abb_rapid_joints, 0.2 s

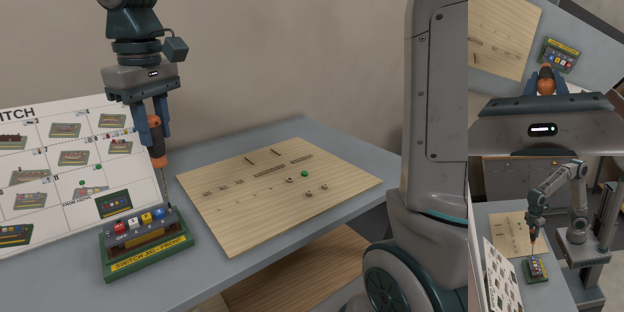R joints 16 8 51 97 -6 77 -172, 437 212 1091, 1 1 -100, -47 88 1, 31. Torso joints 430. Camera 14 280 1270, 77 -41 -49, -49 -87 -4
MoveAbsJ [16.0,8.1,50.9,97.3,-6.4,76.7,-171.8], vmax, fine, tool0;
g_MoveTo 31.0;
Set_torso [430.5];

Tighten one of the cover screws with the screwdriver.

MoveAbsJ [25.0,9.9,62.0,97.1,-8.9,76.9,-172.0], vmax, fine, tool0;
g_MoveTo 21.7;
